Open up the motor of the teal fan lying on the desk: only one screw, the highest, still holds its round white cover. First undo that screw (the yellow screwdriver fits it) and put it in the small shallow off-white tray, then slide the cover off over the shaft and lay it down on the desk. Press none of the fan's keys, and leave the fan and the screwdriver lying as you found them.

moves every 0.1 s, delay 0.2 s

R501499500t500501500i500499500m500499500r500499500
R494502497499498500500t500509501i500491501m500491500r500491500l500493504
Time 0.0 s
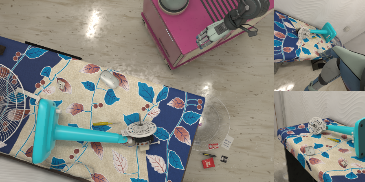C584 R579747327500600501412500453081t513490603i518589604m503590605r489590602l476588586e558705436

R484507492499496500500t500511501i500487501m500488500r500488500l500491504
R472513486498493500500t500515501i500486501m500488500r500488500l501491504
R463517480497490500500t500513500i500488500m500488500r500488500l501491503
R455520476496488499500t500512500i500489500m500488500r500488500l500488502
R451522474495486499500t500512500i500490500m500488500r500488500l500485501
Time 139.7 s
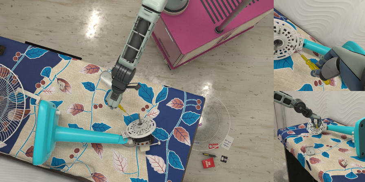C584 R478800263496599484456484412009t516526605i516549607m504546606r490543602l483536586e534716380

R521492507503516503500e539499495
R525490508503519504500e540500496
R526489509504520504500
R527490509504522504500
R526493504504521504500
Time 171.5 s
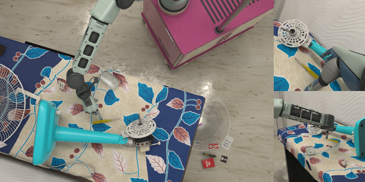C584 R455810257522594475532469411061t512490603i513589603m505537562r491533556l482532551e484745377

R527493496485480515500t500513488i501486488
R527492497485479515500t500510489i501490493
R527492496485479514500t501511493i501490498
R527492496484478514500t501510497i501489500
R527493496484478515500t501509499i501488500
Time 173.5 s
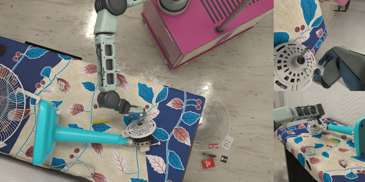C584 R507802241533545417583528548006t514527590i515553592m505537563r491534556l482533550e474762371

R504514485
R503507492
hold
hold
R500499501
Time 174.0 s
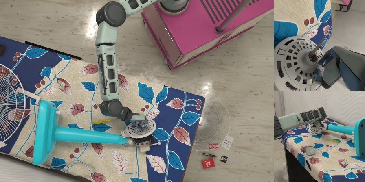C584 R509809233533545417583528548006t514527590i515553592m505537563r491534556l482533550e473773362

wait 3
R500499502
hold
R500498501
hold
hold
R502500497
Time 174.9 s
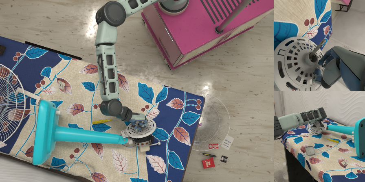C584 R509809233533545417583528548006t514527590i515553592m505537563r491534556l482533550e473773363

R503501494
R503501495
R501500499
hold
hold
hold
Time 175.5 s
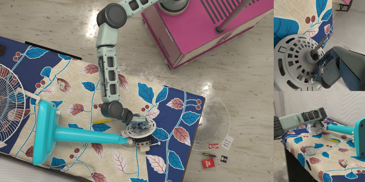C584 R509810232533545417583528548006t514527590i515553592m505537563r491534556l482533550e474774361

hold
hold
R502498500
hold
Rt500499500
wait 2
R500500500
R500500499
R500500498t500499501
R501500497
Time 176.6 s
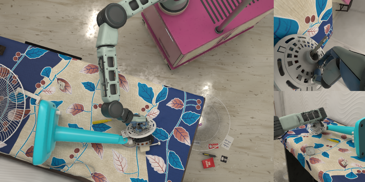C584 R510810231533545417583528548006t514526590i515553592m505537563r491534556l482533550e474774361

R501501498
hold
Rt501499502i500499501
hold
hold
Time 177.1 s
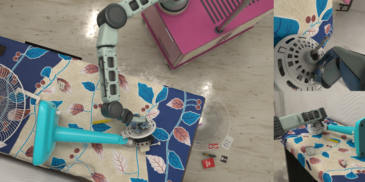C584 R509810231533545417583528548006t514527590i515553591m505537563r491534556l482533550e474774360

hold
hold
Rt501501501i500497500
Rt501504500i501495500
hold
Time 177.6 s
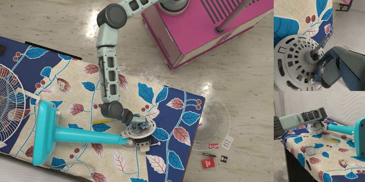C584 R509810231533545417583528548006t514527590i515552592m505537563r491534556l482533550e474774360

Ri501495500
Ri500495500
Rt500503500i500498500
Rt501500500
Rt501502498i501497498m500500498r500500498l501500498
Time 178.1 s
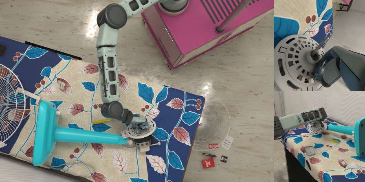C584 R509810231533545417583528548000t514530590i516547591m505537563r491534556l482533550e474774360

Rt501503498i501495498m500500497
Ri501496498r500500497
Rt500504499i500496499m500500497l501500498
Rm500500497r500500498
hold
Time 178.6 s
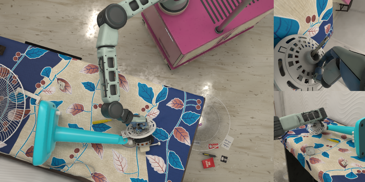C584 R510810231533545417583528548000t515530589i516546591m505537560r491534554l482533548e474774360

Rt501504499m500500497r500500498l500500498
hold
R501500498
Ri501495498m500500498r500500498l500500498
hold
R500497510
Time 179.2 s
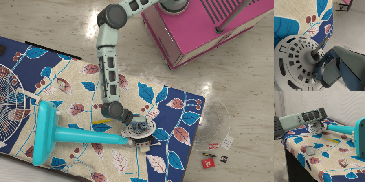C584 R509810231533545417583528548000t514530589i516546591m505537556r492534551l482533546e474775360

R496487539m500501498r500501498l500501499e478491538
R493480555t501503499i501496498e472487554
R494484540t500504498i501496497e481492539
R500493516r500501499l500501499e492500514
Rt500505499i501494497e497502503
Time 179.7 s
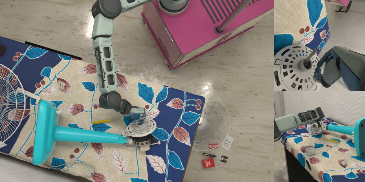C584 R507806244532545417583528548000t515530590i516545592m506538553r492534548l482534543e467771373

R500498501r500501499
hold
R501499500
R500497505500500499500
R498492514501501499500
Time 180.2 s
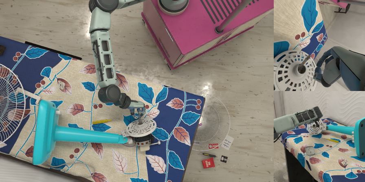C584 R507805248533545417583528548000t515531590i517546592m506538552r492535547l482535543e465771377

R492490522505505499500
R484496526511512497500
R479504527516518495500
R477507525518520494500
R476509523519520495500
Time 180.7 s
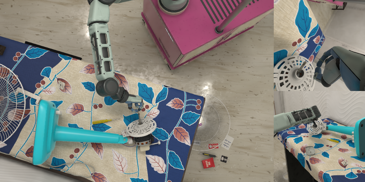C584 R503803256526551418588522542000t515531590i517546593m506538552r492535547l482535543e464765386

R476510522519520495500
R476509522519521494500
R476509522519521494500
R476510521519520495500t500504498i500493495r500501500
R475510521519520495500
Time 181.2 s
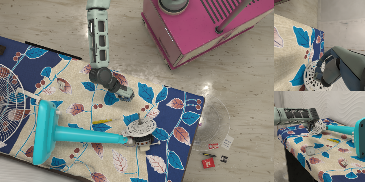C584 R489809269504576436600502509000t515531590i517546593m506538552r492535547l482535542e468752397

R475510521519521495500
R475510522519521495500
R476511521518520495500
R475514521516517495500
R477516520513514496500
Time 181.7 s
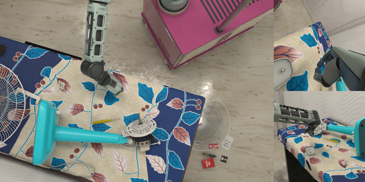C584 R474816282494594468595496470000t514531590i515545592m506538552r492536547l482535543e475743399

R482518517509510498500
R486518515506506499500
R489518512
R491514509
R496506505
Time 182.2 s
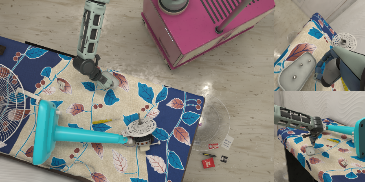C584 R463825292495599491585499448000t514531590i515545592m506538552r492536547l482535543e476743399

R500501502
hold
hold
R501502501t501503499
R502505502
